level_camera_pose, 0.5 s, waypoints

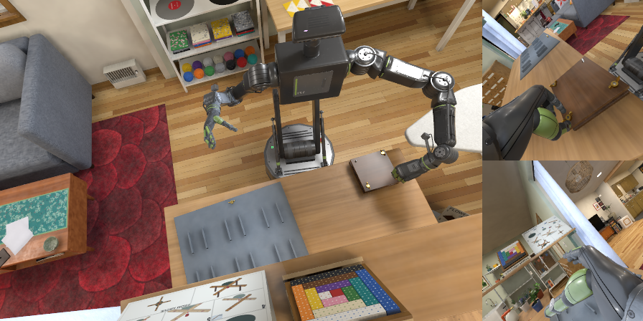R -208 1014 562, 68 8 -73, -68 -32 -66, 96, tips 15 -12 123, 21 106 124, 4 106 125, -13 107 122, -28 104 102. L 537 1297 461, 1 100 0, 98 -1 19, 6, tips 15 -32 124, 15 -63 125, 6 -43 70, -10 -41 62, -22 -40 56. Base. Camera 2226, -12 91 40, 99 14 0
R448754390568508427432468434096t500500500i500500500m500500500r500500500l500500500 L634824365501600500598499519006t500500500i500500500m500500500r500500500l500500500 B500500500

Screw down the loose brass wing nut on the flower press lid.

L634823365500600499550500587008t500502500i499500500m500500504r500500504l501500502 B500499500
